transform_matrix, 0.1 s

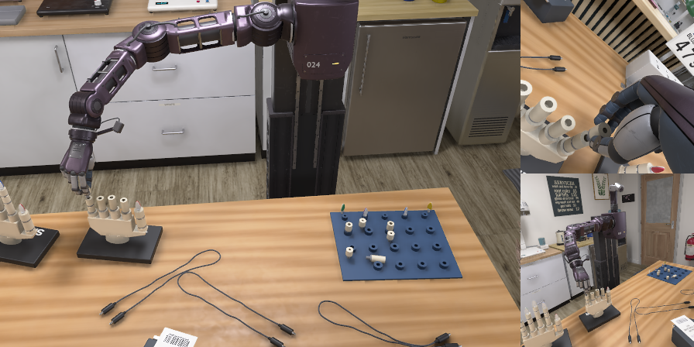R 425 -639 1054, 3 -6 -100, 97 -23 5, 10, tips 13 28 104, 20 50 105, 5 50 105, -8 36 47, -18 35 43. Base. Camera 1409 -302 1877, -77 7 -63, 9 100 0
matrix: 0.231 0.972 0.034 0.425 0.971 -0.229 -0.061 -0.639 -0.051 0.048 -0.998 1.054; gripper: 0.010; thumb: 0.013 0.028 0.104; index: 0.020 0.050 0.105; middle: 0.005 0.050 0.105; ring: -0.008 0.036 0.047; little: -0.018 0.035 0.043
base: 0.000 0.000 0.000

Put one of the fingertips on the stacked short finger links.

matrix: 0.231 0.972 0.034 0.425 0.972 -0.229 -0.060 -0.638 -0.051 0.047 -0.998 1.048; gripper: 0.000; thumb: 0.014 0.037 0.101; index: 0.019 0.046 0.104; middle: 0.005 0.044 0.102; ring: -0.008 0.035 0.047; little: -0.018 0.034 0.044
